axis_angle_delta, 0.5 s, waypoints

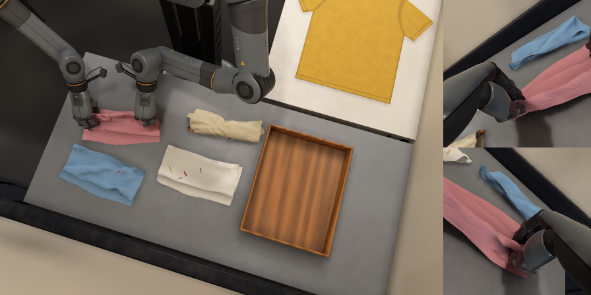R 411 -192 18, 7 8 -99, 97 23 9, 15, tips 18 32 122, 25 62 124, 6 65 124, -14 59 121. L 365 -7 66, 9 -5 -99, -97 -24 -7, 0, tips 16 -35 124, 24 -51 125, 6 -51 125, -13 -47 121. Base. Camera 603 350 1165, -19 -6 -98, -30 95 0

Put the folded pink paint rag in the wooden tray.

right position: -0.2 0.0 0.9; rotation: -0.22 0.97 -0.08 13.2; gripper: 5.1; thumb: -0.1 -1.9 0.1; index: 0.2 1.7 0.1; middle: 0.0 1.7 0.0; ring: -0.2 2.1 0.0
left position: 0.0 0.0 0.0; thumb: 0.4 -2.7 -1.1; index: -0.1 1.7 -0.8; middle: 0.0 0.8 -0.4; ring: 0.0 0.0 0.0
base: 0.0 0.0 0.0
